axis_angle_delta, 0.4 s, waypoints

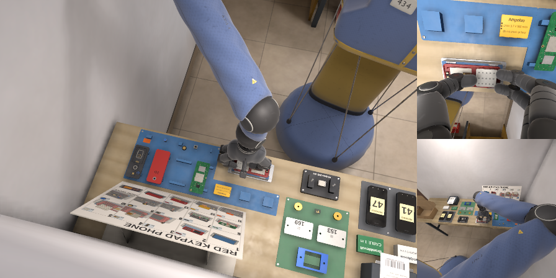R 684 -281 31, -2 -1 -100, 23 -97 1, 34, tips 0 -30 159, 15 27 160, -15 27 160. Base. Camera 1007 -214 1012, -33 -20 -92, -46 89 -3

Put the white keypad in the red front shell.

position: 0.0 0.0 -0.3; rotation: -0.14 -0.99 -0.01 0.1; gripper: 1.9; thumb: 0.0 0.4 -0.1; index: 0.0 -0.2 -0.1; middle: 0.0 -0.3 -0.1
base: 0.0 0.0 0.0
